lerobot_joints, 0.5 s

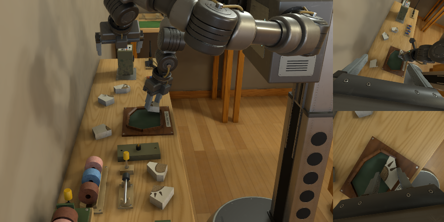R joints 101 -12 -120 90 -74 -1 54, 510 -19 53, 25 -24 -94, -69 -73 0, 45. L joints 102 37 -80 83 -70 28 -112, 614 152 320, 11 -66 -74, -99 -17 1, 110. Torso joints 751. Camera 527 1277 646, -5 -90 -43, -100 6 0
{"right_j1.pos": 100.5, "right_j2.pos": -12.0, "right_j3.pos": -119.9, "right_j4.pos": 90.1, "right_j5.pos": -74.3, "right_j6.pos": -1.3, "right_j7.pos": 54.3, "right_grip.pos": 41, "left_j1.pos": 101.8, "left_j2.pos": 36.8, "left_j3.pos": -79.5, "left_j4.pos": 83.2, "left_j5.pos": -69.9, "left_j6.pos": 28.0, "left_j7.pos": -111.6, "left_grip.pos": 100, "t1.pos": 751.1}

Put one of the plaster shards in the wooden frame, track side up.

{"right_j1.pos": 99.3, "right_j2.pos": -12.4, "right_j3.pos": -120.5, "right_j4.pos": 89.1, "right_j5.pos": -74.0, "right_j6.pos": -1.9, "right_j7.pos": 54.4, "right_grip.pos": 32, "left_j1.pos": 101.8, "left_j2.pos": 36.8, "left_j3.pos": -79.5, "left_j4.pos": 83.3, "left_j5.pos": -69.9, "left_j6.pos": 28.0, "left_j7.pos": -111.6, "left_grip.pos": 100, "t1.pos": 751.1}
